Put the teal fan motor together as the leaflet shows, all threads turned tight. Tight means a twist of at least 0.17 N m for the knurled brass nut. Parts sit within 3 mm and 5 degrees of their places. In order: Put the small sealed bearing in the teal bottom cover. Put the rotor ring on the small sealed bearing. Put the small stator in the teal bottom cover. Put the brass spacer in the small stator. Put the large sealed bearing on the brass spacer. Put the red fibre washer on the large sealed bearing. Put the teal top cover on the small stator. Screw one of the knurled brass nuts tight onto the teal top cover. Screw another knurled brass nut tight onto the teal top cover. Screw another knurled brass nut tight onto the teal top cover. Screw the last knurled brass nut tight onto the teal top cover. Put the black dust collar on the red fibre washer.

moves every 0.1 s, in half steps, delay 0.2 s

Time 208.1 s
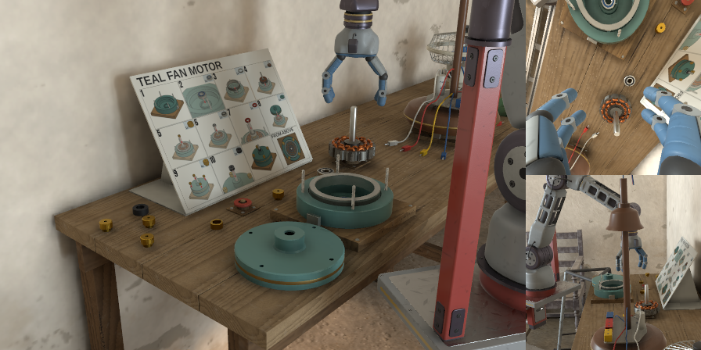C522 R549586565500600499402500521091t519442647i518550646m482550647r482450647e584486486

R520524593500492500500t500509500i500488500m500489500r500512500
R512520558t500509500i500489500m500489500r500512500
R505512527503498500500t500509500i500488500m500488500r500512500
Rt500509500i500494500m500494500r500506500
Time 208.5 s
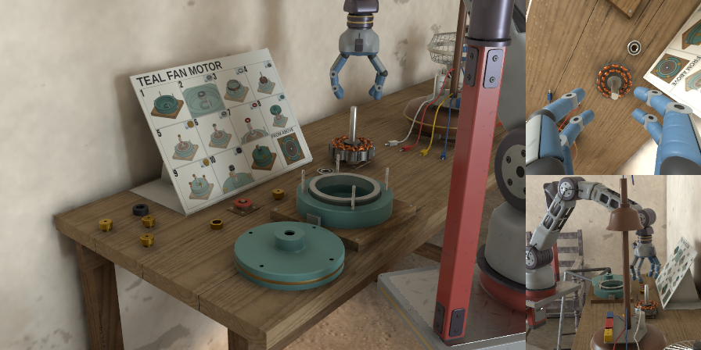C522 R554591590500600499401500513065t519454647i518536647m482536647r482464647e582498506

Rt500510500i500495500m500495500r500505500
Rt500511500i500496500m500496500r500504500
Rt500511500
Rt500505498i500492498m500492498r500508498
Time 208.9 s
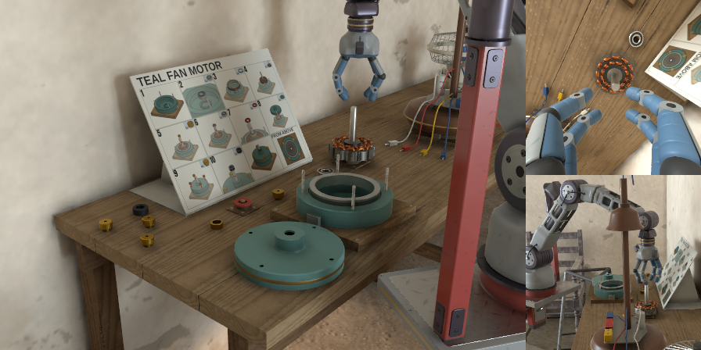C522 R555592594500600500401500512044t519466647i518526647m482526647r482474647e582500509

R500506500t500501500i500499500m500499500r500501500
R497516500t500503500
R493532499t500510498i500490497m500489497r500511497
R491544497t500501500i500501500m500502500r500498500
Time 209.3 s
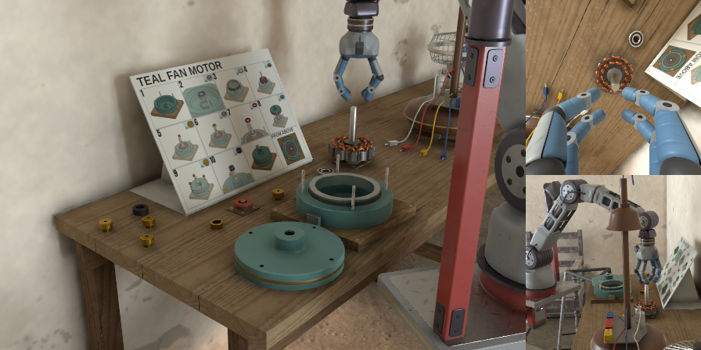C522 R555593594500600500401500512030t519474646i518520646m482520646r482480646e582500509

R494552500t500499501i500503501m500503501
R497556500t500497501r500493502
R500558500
R500552500
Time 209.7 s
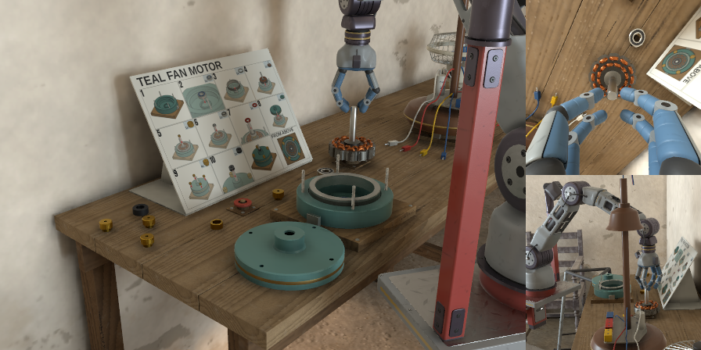C522 R553602594500600500401500512027t519478647i518521646m482521646r482479646e580503512

R500540500
R500524500
R500510500
hold
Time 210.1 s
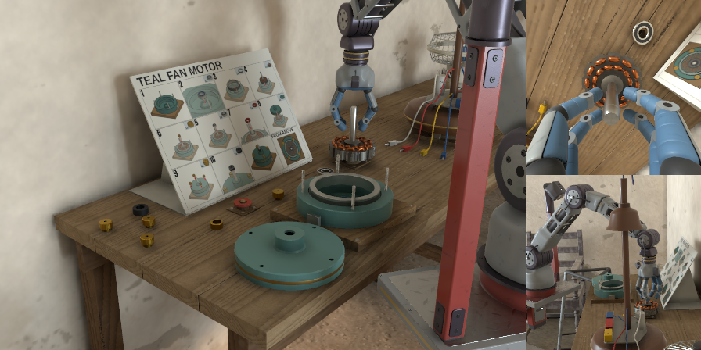C522 R553612594500600500401500512028t519478646i518522647m482522647r482477647e579506514

R500500500
hold
Rt500501500i500498500m500498500r500502500
R501500501t500505500i500495500m500495500r500505500
R504500501i500495500m500495500r500505500
Rt500504500i500495500m500495500r500505500
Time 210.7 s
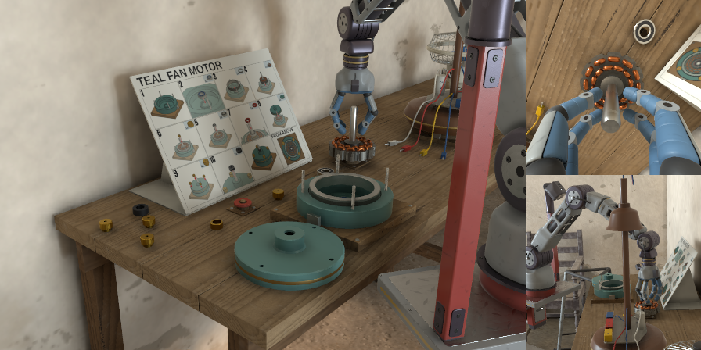C522 R553613594500600500401500512028t519478646i518522647m482522647r482478647e579506515

Rt500504500i500495500m500495500r500505500
Rt500504500i500495500m500495500r500505500
Rt500504500i500495500m500495500r500505500
Rt499500500i500500499m500494500r500505500
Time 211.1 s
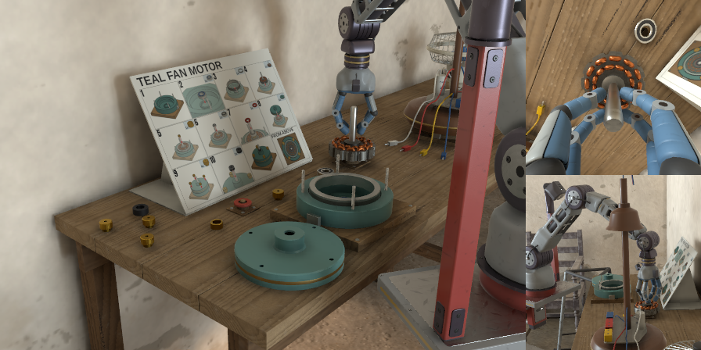C522 R554613594500600500401500512016t519484646i518516647m482516647r482484647e580506515

Rt500499500i500500499m500494500r500506500
Rm500494500r500506500
Rm500495500r500506500
Rt500508497i500488496m500489495r500511495
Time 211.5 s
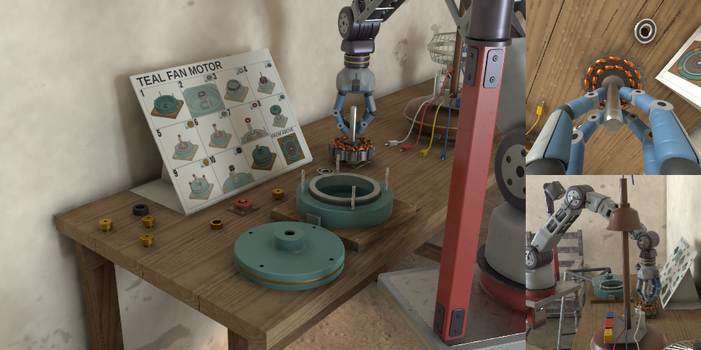C522 R554613594500600500401500512015t518484647i518516647m482508647r482491647e580506515

Rt500525487i500466481m500468478r500532478
Rt500537475i500451461m500454456r500546457
Rt500539471i500449454m500452450r500548451
Ri500449454m500452451
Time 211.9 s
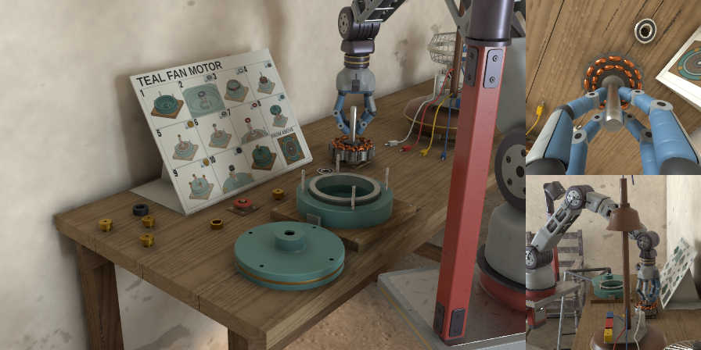C522 R554613594500600500401500512009t518487646i518513646m482505646r482495646e580506515

Rt500538473i500449455m500452453r500547453
hold
Rm500452452
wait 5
R499496501
hold
hold
R500496500
hold
R500494500
R500486500
R500474500
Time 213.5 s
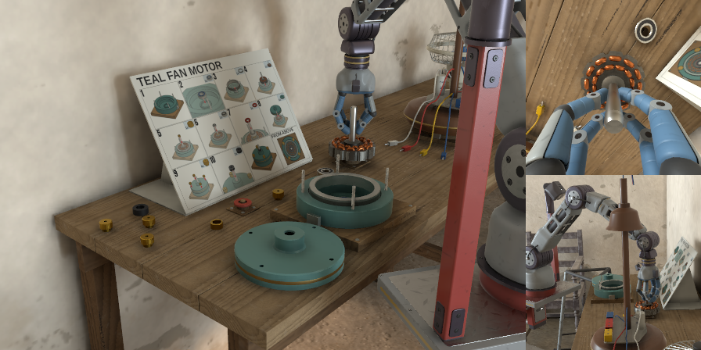C522 R554613594500600500401500512008t518488645i518513646m482504645r482495645e580506515

R500458500
R499444499
R495432485
R493434466
